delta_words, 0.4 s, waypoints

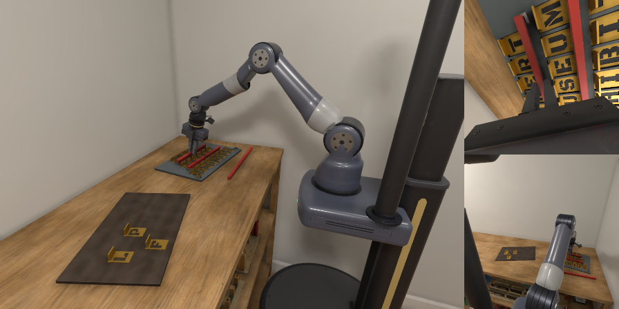R -177 431 1072, -20 97 12, 87 23 -43, 11. Base. Camera 468, 0 39 92, 100 -1 0

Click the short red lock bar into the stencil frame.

R left 2 down 2 away 2 tipnear 4 tipright 7 close 11 B500501500
